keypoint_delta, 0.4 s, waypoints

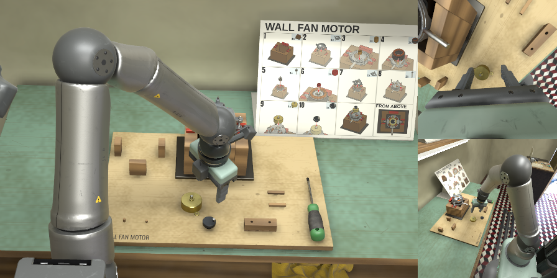R 50 1100 1108, -1 97 22, 62 18 -77, 62. Base. Camera 1191, 3 65 76, 100 -4 0

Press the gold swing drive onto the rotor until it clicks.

R460504534481519428522491471 B500500500
